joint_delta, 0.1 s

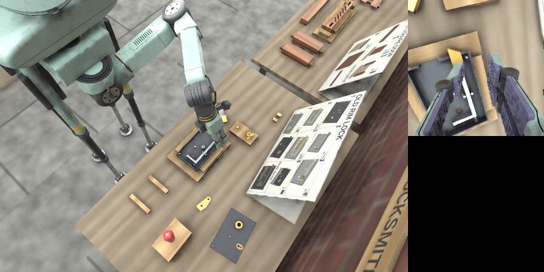R joints -83 106 72 124 83 86 -120, 651 131 87, 30 9 -95, 93 -26 27, 32. Torso joints 597. Base. Camera 847 -228 930, -26 36 -90, 78 63 3

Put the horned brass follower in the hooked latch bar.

R434477497582656420626500 B500500500
